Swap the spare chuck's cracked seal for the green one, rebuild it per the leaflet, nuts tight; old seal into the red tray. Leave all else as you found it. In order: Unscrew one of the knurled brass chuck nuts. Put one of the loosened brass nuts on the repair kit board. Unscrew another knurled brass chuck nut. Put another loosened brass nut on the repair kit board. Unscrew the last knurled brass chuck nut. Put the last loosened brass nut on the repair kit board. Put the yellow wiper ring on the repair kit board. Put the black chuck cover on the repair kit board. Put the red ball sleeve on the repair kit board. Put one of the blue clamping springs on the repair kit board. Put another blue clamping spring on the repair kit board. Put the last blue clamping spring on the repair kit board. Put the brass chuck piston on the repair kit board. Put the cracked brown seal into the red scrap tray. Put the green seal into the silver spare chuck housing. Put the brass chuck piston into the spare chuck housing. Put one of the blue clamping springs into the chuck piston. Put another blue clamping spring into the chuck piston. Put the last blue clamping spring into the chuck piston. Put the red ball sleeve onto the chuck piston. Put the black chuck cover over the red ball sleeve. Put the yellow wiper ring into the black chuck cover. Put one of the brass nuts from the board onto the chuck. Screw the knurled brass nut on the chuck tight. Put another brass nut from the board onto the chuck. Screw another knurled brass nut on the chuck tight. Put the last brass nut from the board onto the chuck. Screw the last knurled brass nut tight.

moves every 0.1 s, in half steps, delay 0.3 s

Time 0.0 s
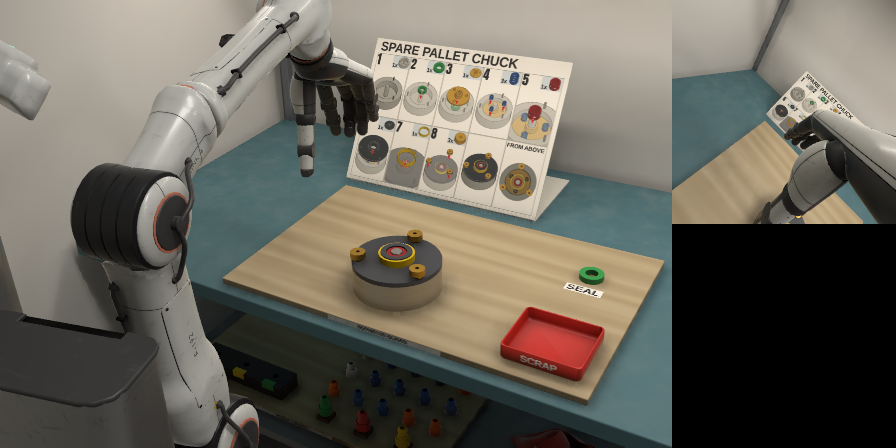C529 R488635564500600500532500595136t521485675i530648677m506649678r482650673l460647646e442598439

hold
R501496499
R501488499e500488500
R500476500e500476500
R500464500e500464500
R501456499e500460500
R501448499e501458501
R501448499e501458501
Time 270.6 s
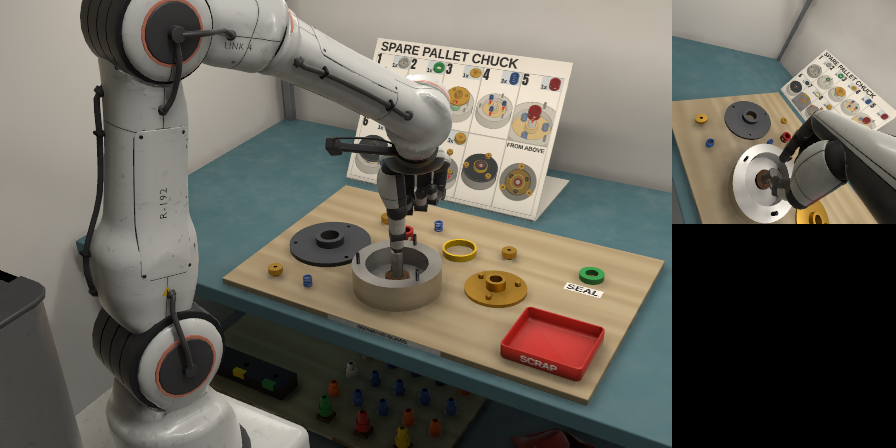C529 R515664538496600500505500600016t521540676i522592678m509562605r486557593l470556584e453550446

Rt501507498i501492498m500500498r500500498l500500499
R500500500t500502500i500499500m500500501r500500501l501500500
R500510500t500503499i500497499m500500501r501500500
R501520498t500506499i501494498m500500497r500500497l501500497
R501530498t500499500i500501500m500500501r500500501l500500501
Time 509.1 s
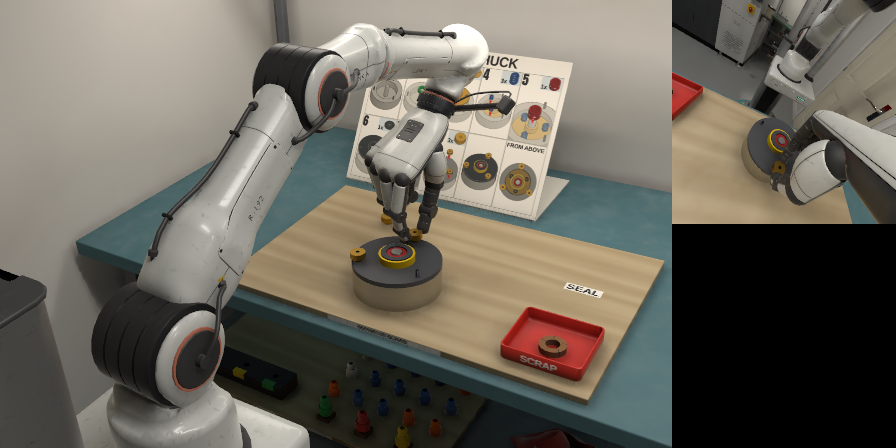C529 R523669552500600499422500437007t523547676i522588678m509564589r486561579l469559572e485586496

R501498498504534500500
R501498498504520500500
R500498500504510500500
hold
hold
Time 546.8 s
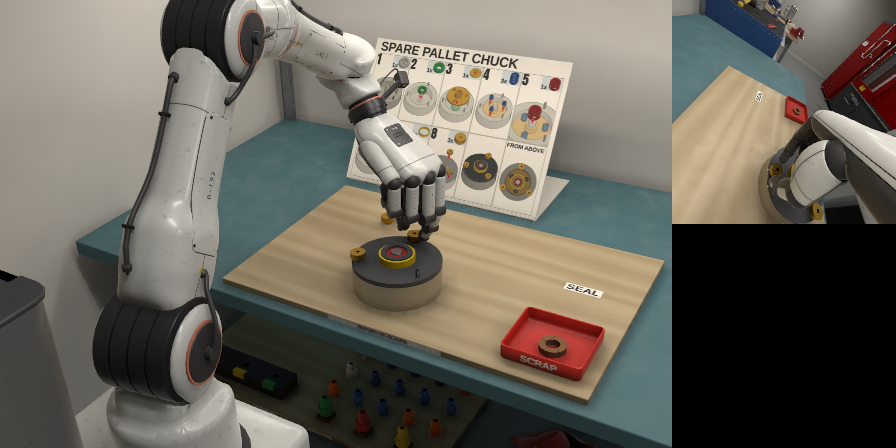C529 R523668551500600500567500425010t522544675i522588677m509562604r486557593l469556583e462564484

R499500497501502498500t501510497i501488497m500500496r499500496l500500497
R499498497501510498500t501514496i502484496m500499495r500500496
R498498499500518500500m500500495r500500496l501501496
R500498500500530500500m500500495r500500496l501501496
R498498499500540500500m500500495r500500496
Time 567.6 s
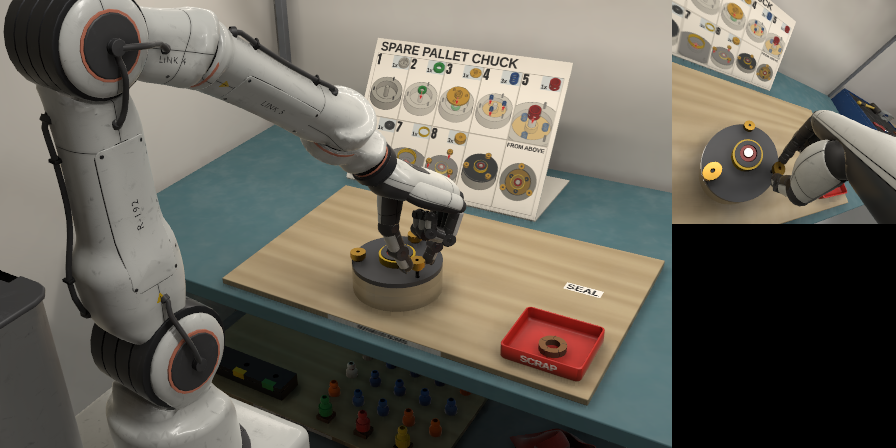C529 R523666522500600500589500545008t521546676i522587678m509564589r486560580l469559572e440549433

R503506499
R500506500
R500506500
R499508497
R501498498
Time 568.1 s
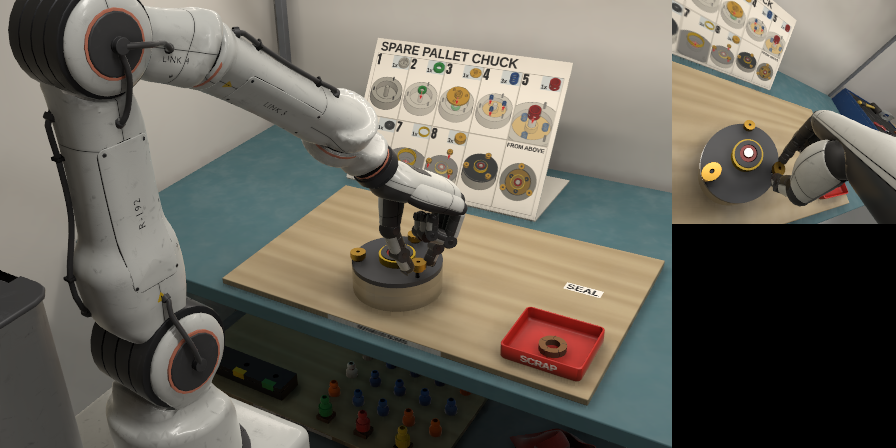C529 R523667523500600500589500545008t521546676i522587678m509564589r486560580l469559572e441549434

Rt503507498r499501499
R500494500
hold
hold
hold
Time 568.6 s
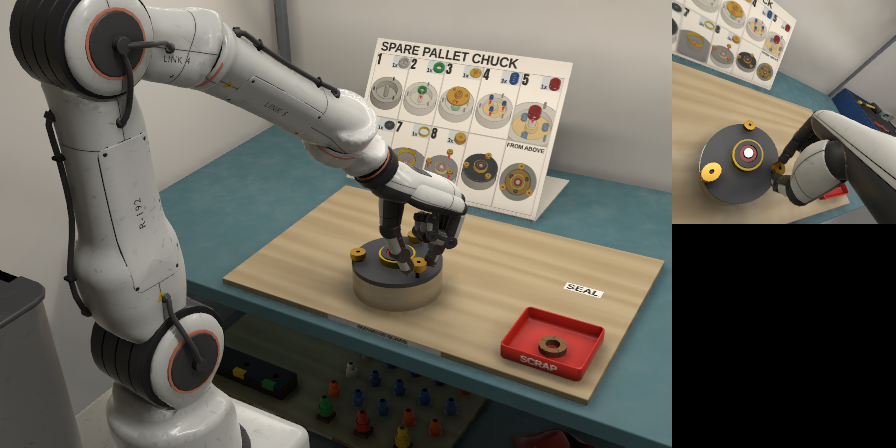C529 R523667523500600500589500545008t522546676i522587678m509564589r486561580l469559572e441549434

Rt500507498
R500496500
hold
R501496503
hold
hold
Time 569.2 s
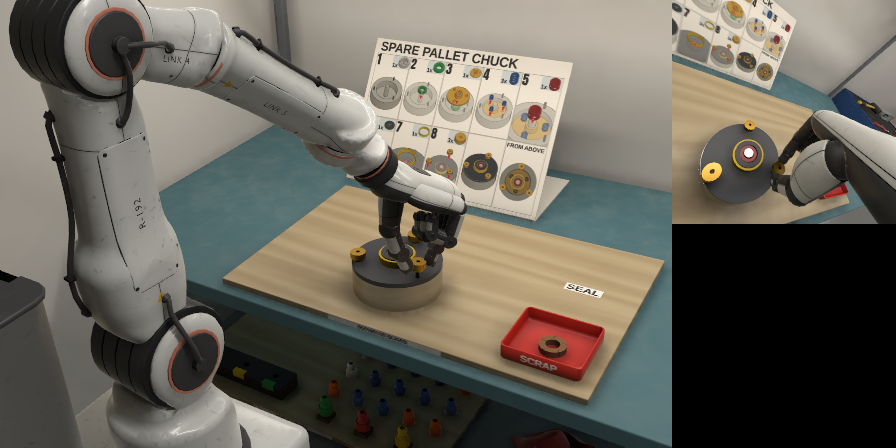C529 R523667523500600500589500545008t523546676i522587678m509564589r485561579l469559572e441549434

hold
R499502497
R499504497
R500506500
R500506500t499507499
R500508500
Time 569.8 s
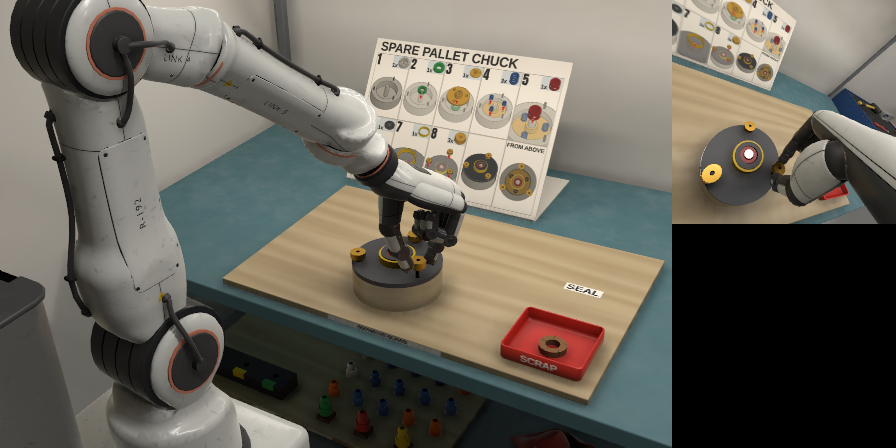C529 R523667523500600500589500545008t523546676i522587678m509564589r485561579l469559572e441549434

R501508498
R501510498
R500508500
R501498498
hold
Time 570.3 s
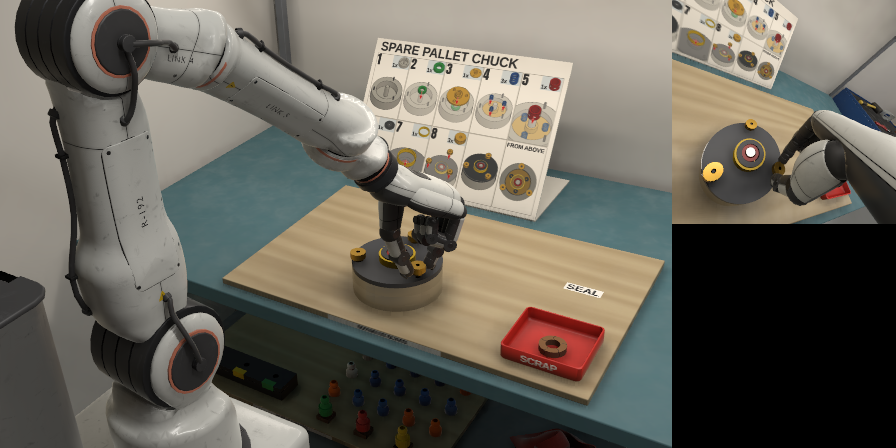C529 R523669523500600500589500545008t521546677i522587678m509564589r485561579l469559572e442549435

hold
hold
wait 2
R500500500500506500500
R499500502500516500500
R499498502500530500500
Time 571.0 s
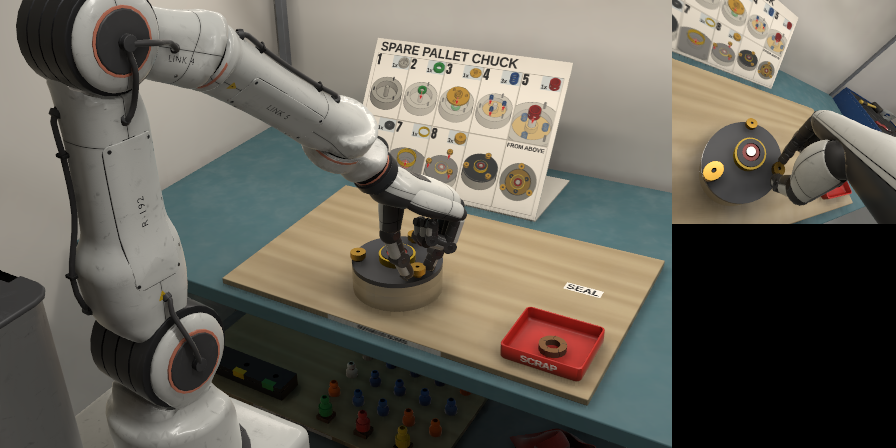C529 R523669523500600500589500545008t522545677i522586678m509564589r485561579l469559572e442549436

R499498502500542500500t502509497
R500500500500554500500
R500498500498566499500
R499498502498572499500
R499500502498572499500
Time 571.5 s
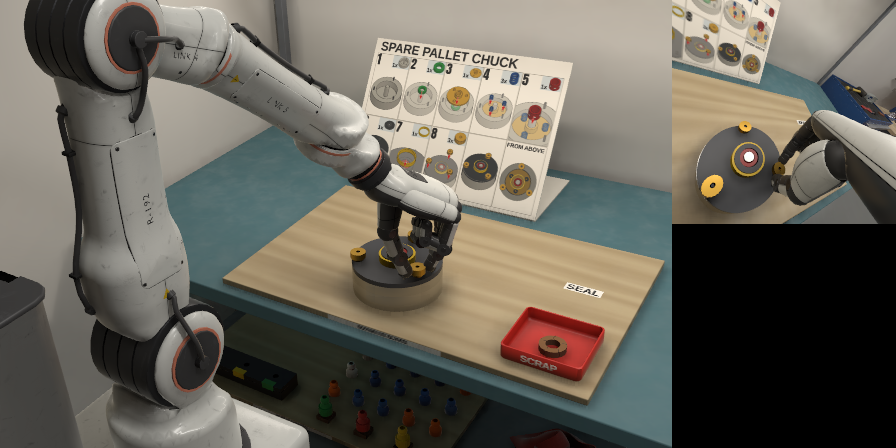C529 R523669523500600500597500526008t520546677i522586678m509564589r485561579l469559572e444549438

R499498502499574502500
R499498502499574502500
R499500502497574501500
R499500502497576501500
R501498503499574502500
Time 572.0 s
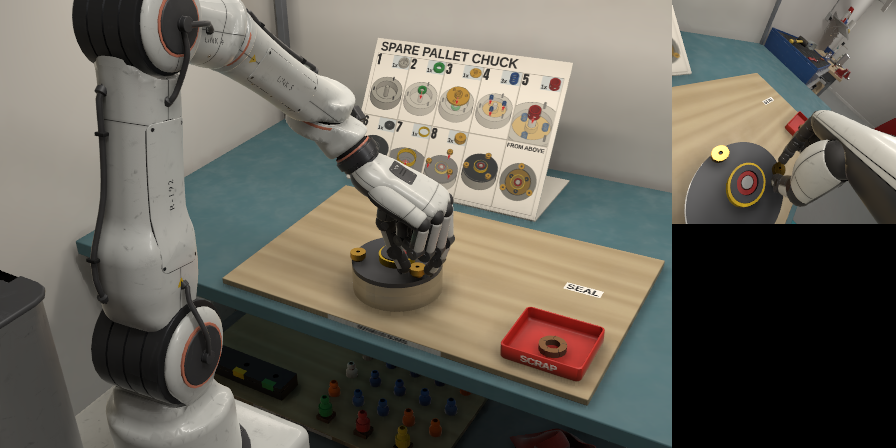C529 R523669523500600501592500461008t520546676i522587678m509564589r485561579l469559572e451551452

R501498503499574502500t503508498
R501500503501574503500
R501500503501574503500
R501498503501574503500
R501500503501574503500
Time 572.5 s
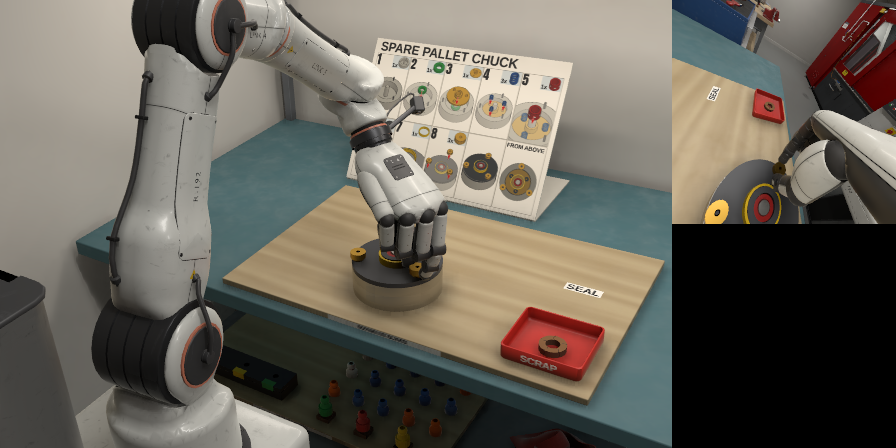C529 R522669524501600500545500411008t520546676i522587678m509564589r485561579l469559572e460557470

R502500501502574501500t502506499
R500500500502572501500
R500500500502574501500
R502500501501574503500
R502500501502574501500
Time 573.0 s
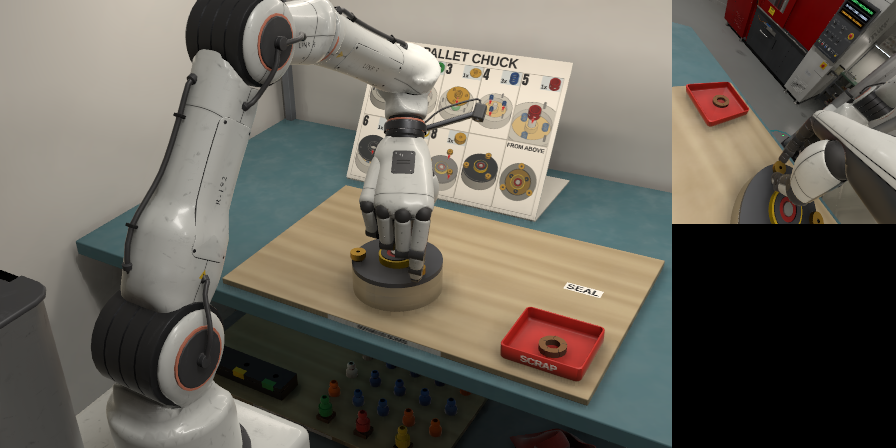C529 R522669524501600500477500403007t522548676i522589678m509564589r485561579l469559572e471565479

R502500501504574502500
R502498501504572502500
R502500501504568500500
R500500500504560500500
R501498498504550500500
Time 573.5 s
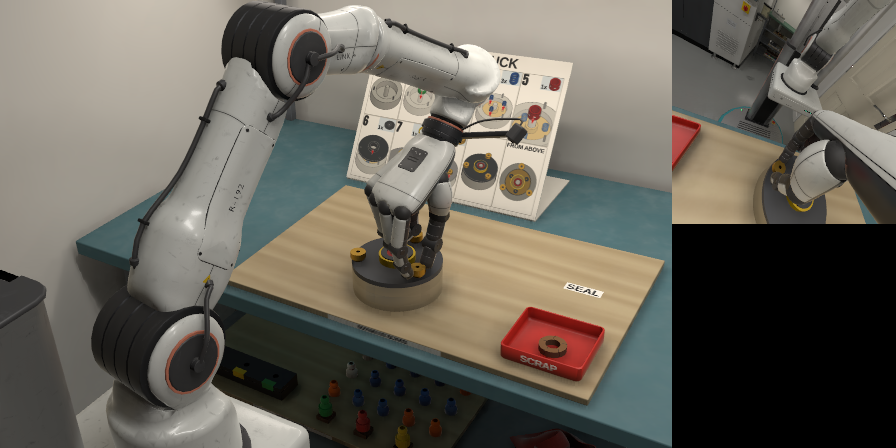C529 R523670525501600499419500441007t523548676i522589678m509564589r485561579l469559572e481568478

R501498498504532502500
R501498498504520502500t499505499
hold
hold
hold
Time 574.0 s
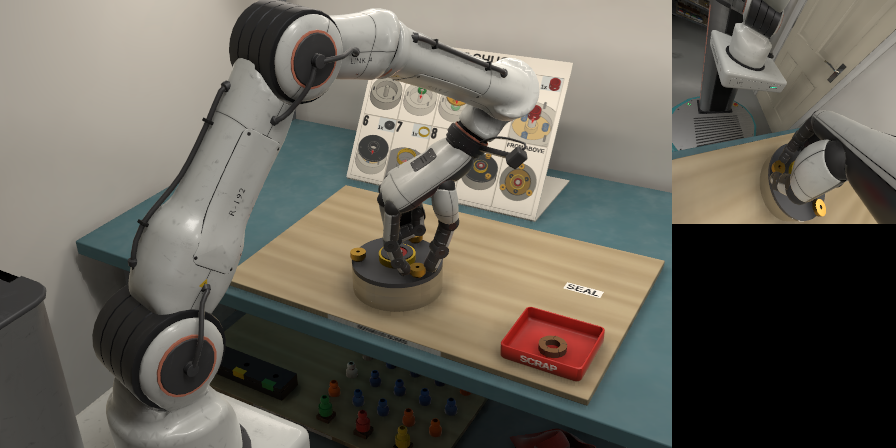C529 R523669525500600499401500487007t523548676i522588678m509564589r485561579l469559572e483566472

Rt499503499i500495499
Rt500500499i500499500
Rt500499500i500501500
R500498500500500500500t500498500i500501500
Rt500497500i500502499
Rt500497500i500502499
Rt500492501i500507500m500498504r500498505l501498504
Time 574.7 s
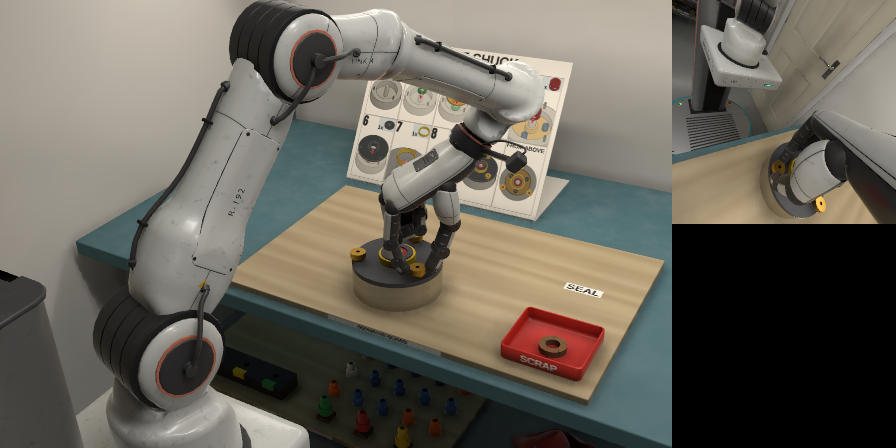C529 R523669525499600500400499491009t523547676i522590678m509564589r485561579l469559572e483566471

Rt499493500m500497506l500498504
Rt499494500i500503500m499498511r501496506l501497508
Rm499499510r500499507l500499505
R498494499501494498500t499499500m500501507r500499506l501500505
R496486500501484498500m500500503r500501505l501500502
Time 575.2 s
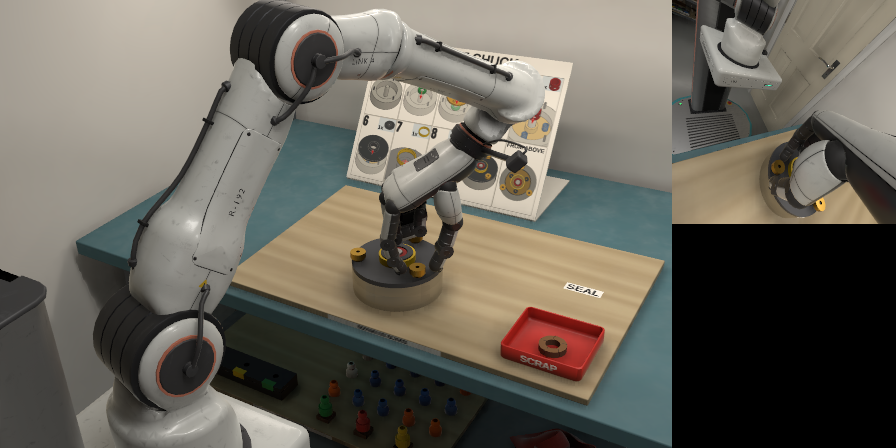C529 R523669525499600500400499491019t523539677i522597678m509562593r485559583l469557575e483566471

R496482500498464499500m500501503r500500503l501500502
R496486498498444499500r500500503l500500502
R496494498498424499500m500501502l500500502
R496496498498408499500
R496498498497398501500l501499501
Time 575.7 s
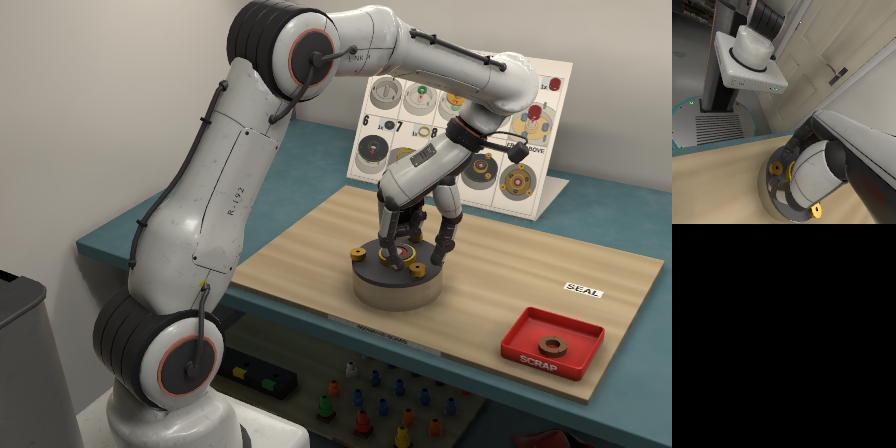C529 R523667525500600501403500478021t522537676i522597678m509561603r486557592l470556582e482566472

R496500498497394501500
R497500496496394498500
R499498497497396496500
R499498497496394498500
R500498496496396498500
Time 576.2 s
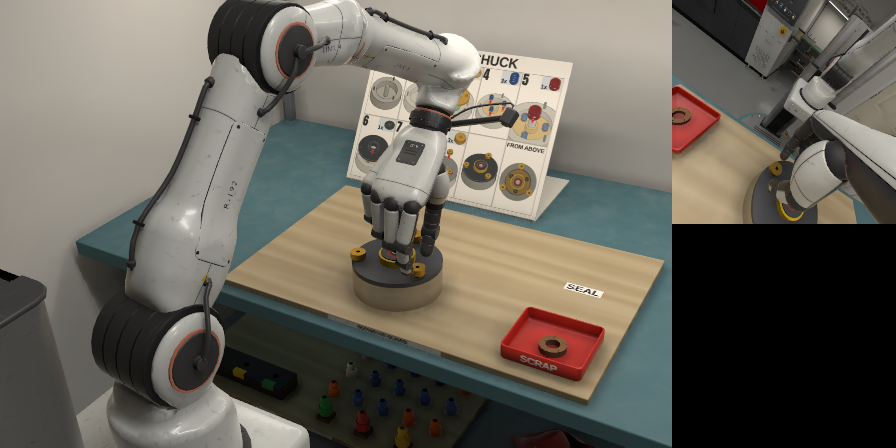C529 R522666525499600502453501412022t521536676i522597678m509562605r486557594l470555584e475566478

R500498496499394497500
R500496496501394498500
R500496496501394498500
R500498496501394498500
R499498497501396498500
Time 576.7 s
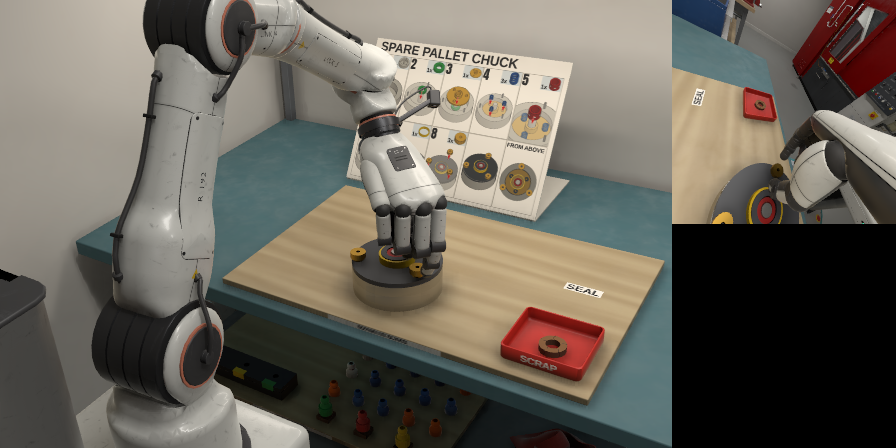C529 R523667524499600500547500412022t521536676i522597678m509562605r486557594l470555585e460556469

R499498497501402498500
R499498497501410498500t500503500i499497500
R499498497503416499500t500509500i500491500
R499502497504430500500t500510500i500489500
R502510496503452499500t500502500i500498500
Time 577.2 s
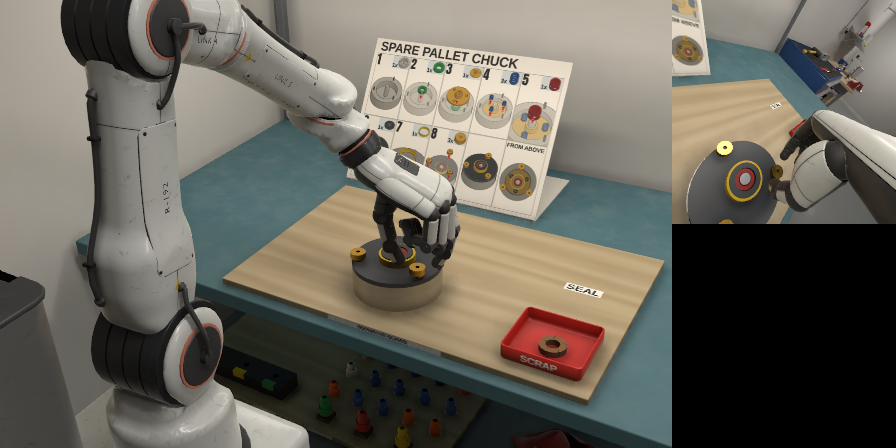C529 R523667524499600499599501489022t521536676i522597678m509562605r486557594l470555585e447549445

R501516498503470499500i500499500
R501514498t500498500
R499508497503498499500t500504499i500495499m500500499r500500499l500500499
Rt501508498i501492498m500500495r500500496l501501497
R501498498501504498500t501508498i501492498l501501496
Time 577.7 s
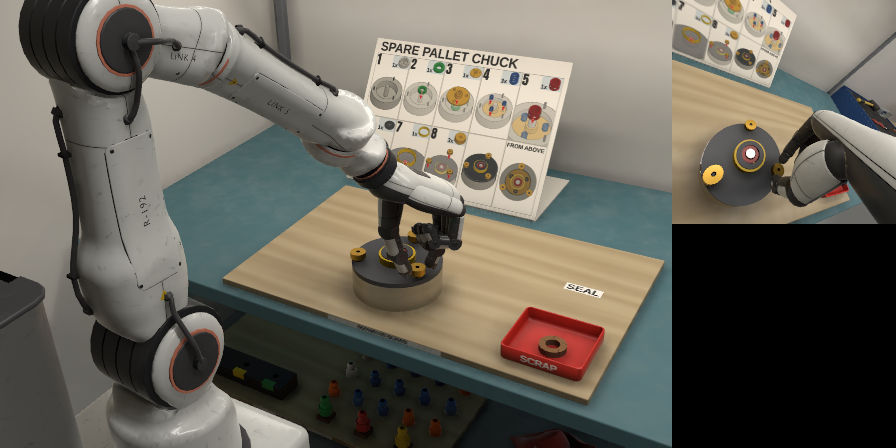C529 R523669524500600499589501545012t521543676i522590678m509562605r486557594l470555585e442549436

R501498498500510500500m500500495r500500496l501501496
R500498500500520500500m500500496r500500496l501501496
R500498500500532500500m500500496r500500496
R498498499500546500500m500500496r500501496l500501497
R498498499500560500500t501508498m500500496r500501496l500501497
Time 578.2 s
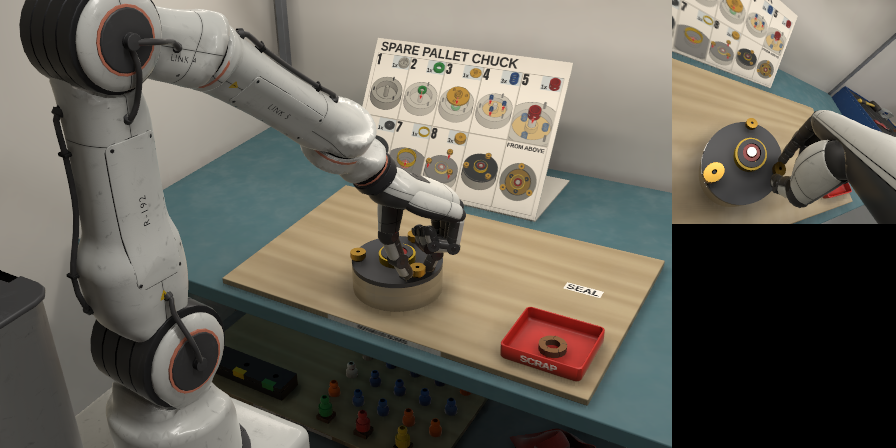C529 R523670523500600500590500543008t522545676i522586678m509562600r486557590l470556581e442549436

R500498500500568500500m500500496r500501496l500501497
R499498502498572499500i501493498m500500496r500501496l500501497
R497498501497572501500m500500496l500501497
R499498502497574501500m500501497r499502498
R499498502499574502500
